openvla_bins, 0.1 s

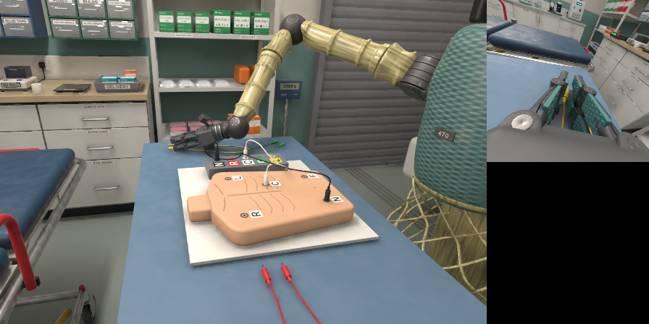R -244 -71 1156, -97 24 10, 0 -39 92, 10. Base. Camera 435, 3 -92 -40

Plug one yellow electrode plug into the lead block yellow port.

128 124 126 129 130 128 0 128 128 128
